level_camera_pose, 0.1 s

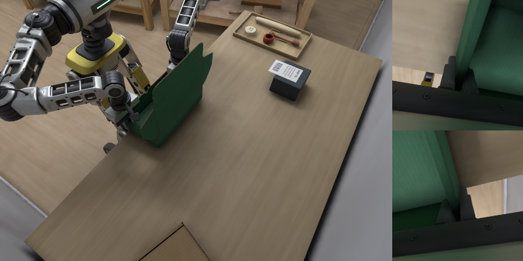R -237 760 511, 0 100 -1, -58 -1 -82, 9. L -56 766 714, 1 100 0, -55 0 -83, 9. Base. Camera 1696, 0 84 54, 100 0 0
R441690378500600499442499418009 L486691429501600500445500417009 B500500500

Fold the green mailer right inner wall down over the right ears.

R441692378499600500442500419008 L486693429500600500444500417000
